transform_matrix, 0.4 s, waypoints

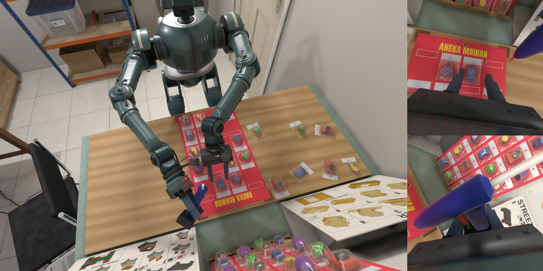R 811 -137 999, 90 34 -29, 37 -21 91, 44. L 689 -33 911, 56 -4 -83, -5 -100 1, 47. Base. Camera 941 -120 1661, -51 9 -86, 24 97 -5
right matrix: -0.246 0.370 0.896 0.811 0.918 -0.208 0.338 -0.137 0.311 0.906 -0.289 0.999; gripper: 0.044
left matrix: 0.826 -0.054 0.561 0.689 -0.039 -0.998 -0.039 -0.033 0.562 0.011 -0.827 0.911; gripper: 0.047
base: 0.000 0.000 0.000

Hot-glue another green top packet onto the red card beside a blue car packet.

right matrix: -0.246 0.370 0.896 0.811 0.918 -0.208 0.338 -0.137 0.312 0.905 -0.289 1.000; gripper: 0.041
left matrix: 0.737 -0.602 0.308 0.634 -0.550 -0.799 -0.245 -0.028 0.393 0.011 -0.919 0.913; gripper: 0.062
